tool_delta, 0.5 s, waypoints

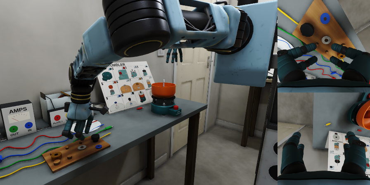R 238 48 1100, 0 100 0, -62 0 -79, 112, tips 19 -66 131, 19 66 131, -19 66 131, -19 -66 131. L -206 280 504, -14 99 1, -1 1 -100, 30, tips 19 23 109, 19 -23 109, -19 -23 109, -19 23 109. Base. Camera 321, 0 23 97, 100 1 0

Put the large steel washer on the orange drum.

R500500500 L491511518498498495501t500501500i500500500m500501500r500500500 B500500500
